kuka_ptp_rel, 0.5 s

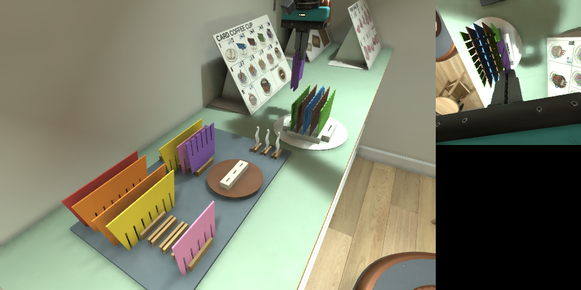R joints 37 1 91 0 88 66, 550 -365 235, 0 0 -100, 98 -22 0, 2. Camera 502 420 462, 31 -76 -57, -94 -34 -5

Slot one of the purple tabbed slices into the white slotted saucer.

PTP_REL {A1 0.07, A2 -0.01, A3 5.60, A4 -0.12, A5 -5.60, A6 -0.07}
GRIP(0.1)
